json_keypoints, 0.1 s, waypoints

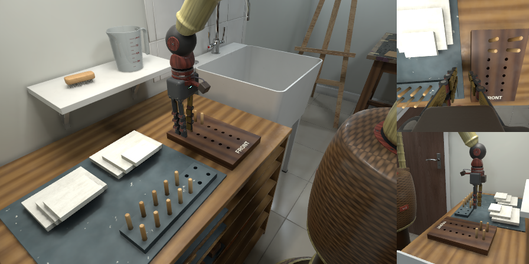R 580 196 865, 1 -1 -100, 19 -98 1, 30. Base. Camera 42 613 1310, 62 -55 -56, -67 -75 -1
{"arm": {"points": [578.5, 196.9, 985.2, 574.9, 220.4, 865.0, 584.2, 171.3, 865.5]}, "base": [0.0, 0.0, 0.000]}

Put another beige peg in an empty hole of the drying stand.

{"arm": {"points": [556.7, 222.3, 985.5, 552.3, 247.1, 865.6, 560.8, 197.8, 865.5]}, "base": [0.1, -0.8, 0.000]}
